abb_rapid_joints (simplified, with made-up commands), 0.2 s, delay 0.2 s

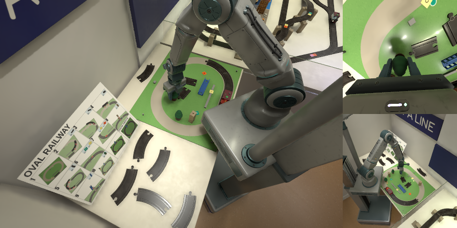R joints -52 44 -17 124 41 18 -11, 383 248 866, 1 0 -100, 19 -98 0, 40. Torso joints 613. Base. Camera -109 516 1617, 45 -23 -86, -43 -90 2
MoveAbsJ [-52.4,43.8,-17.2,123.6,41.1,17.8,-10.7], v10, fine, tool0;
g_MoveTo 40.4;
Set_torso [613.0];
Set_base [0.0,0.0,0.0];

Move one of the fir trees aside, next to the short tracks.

MoveAbsJ [-50.4,45.6,-14.6,123.3,42.3,15.4,-12.0], v60, fine, tool0;
g_MoveTo 34.3;
